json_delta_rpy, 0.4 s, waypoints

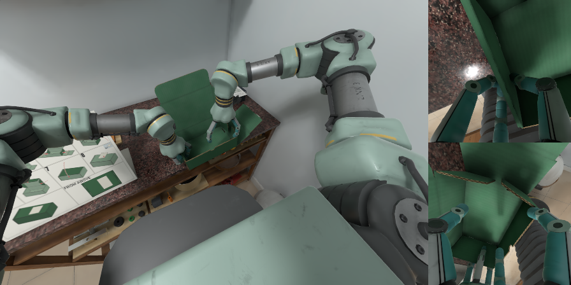R 466 -232 942, 2 2 -100, -99 13 -2, 115, tips 0 -68 147, 51 34 148, -59 34 146. L 455 -36 863, 3 -12 -99, 21 -97 13, 9, tips 0 27 145, 5 4 142, -4 3 143. Base. Head -24 51. Camera 96 -33 1395, 56 -25 -79, -41 -91 0

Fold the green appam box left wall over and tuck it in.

{"right": {"position": {"x": -16.9, "y": 21.7, "z": -4.4}, "rotation": {"roll": 1.4, "pitch": -5.1, "yaw": 49.9}, "grip": 0.88, "thumb": {"thumb_x": 0.0, "thumb_y": -0.7, "thumb_z": -0.3}, "index": {"index_x": 16.0, "index_y": 2.0, "index_z": -3.0}, "middle": {"middle_x": -0.2, "middle_y": -0.5, "middle_z": -0.3}}, "left": {"position": {"x": 0.9, "y": 1.8, "z": -10.1}, "rotation": {"roll": 1.3, "pitch": 0.2, "yaw": 0.0}, "grip": 0.19, "thumb": {"thumb_x": 0.0, "thumb_y": -27.4, "thumb_z": -14.3}, "index": {"index_x": -31.8, "index_y": 11.0, "index_z": -28.1}, "middle": {"middle_x": 33.5, "middle_y": 14.0, "middle_z": -32.5}}}
